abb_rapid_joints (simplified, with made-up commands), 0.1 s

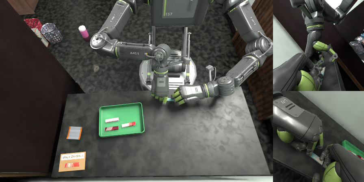R joints 76 30 -75 107 50 -90 72, 501 -68 781, -7 1 -100, 100 1 -7, 22, tips 17 21 106, 16 73 108, 6 44 74, -10 40 66, -21 39 59. L joints 59 32 -63 86 120 -41 -60, 520 -22 791, 10 -59 -80, -13 79 -60, 0, tips 21 -44 80, 17 -47 124, 6 -43 74, -10 -40 67, -22 -39 60. Torso joints 237. Base. Camera 843 -110 1512, -44 -11 -89, -7 99 -9
T_ROB_R: MoveAbsJ [76.3,30.0,-75.5,107.5,49.6,-90.1,71.8], v10, fine, tool0;
T_ROB_R: g_MoveTo 22.4;
T_ROB_R: Set_thumb [16.5,20.8,106.3];
T_ROB_R: Set_index [16.5,72.8,107.9];
T_ROB_R: Set_middle [6.1,43.5,74.3];
T_ROB_R: Set_ring [-9.5,40.2,65.7];
T_ROB_R: Set_little [-21.2,39.0,59.4];
T_ROB_L: MoveAbsJ [59.3,32.5,-63.2,85.6,120.4,-41.0,-59.9], v10, fine, tool0;
T_ROB_L: g_MoveTo 0.0;
T_ROB_L: Set_thumb [21.1,-43.8,80.3];
T_ROB_L: Set_index [17.5,-47.1,124.3];
T_ROB_L: Set_middle [5.9,-43.5,74.2];
T_ROB_L: Set_ring [-9.9,-40.0,66.5];
T_ROB_L: Set_little [-22.4,-38.5,59.8];
Set_torso [236.8];
Set_base [0.0,0.0,0.0];

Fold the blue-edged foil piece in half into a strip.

T_ROB_R: MoveAbsJ [76.7,29.4,-75.7,107.1,47.9,-89.9,71.9], v40, fine, tool0;
T_ROB_R: g_MoveTo 19.4;
T_ROB_R: Set_thumb [16.5,22.8,106.3];
T_ROB_R: Set_index [16.5,69.8,106.9];
T_ROB_R: Set_middle [6.1,43.5,73.3];
T_ROB_R: Set_ring [-9.6,40.3,65.4];
T_ROB_R: Set_little [-20.8,39.0,59.1];
T_ROB_L: MoveAbsJ [57.5,32.3,-62.8,84.6,120.4,-41.5,-61.9], v100, fine, tool0;
T_ROB_L: Set_thumb [21.0,-44.5,80.2];
T_ROB_L: Set_index [16.5,-49.1,125.3];
T_ROB_L: Set_middle [5.9,-43.5,74.1];
T_ROB_L: Set_ring [-9.9,-40.0,66.4];
T_ROB_L: Set_little [-22.4,-38.6,59.7];
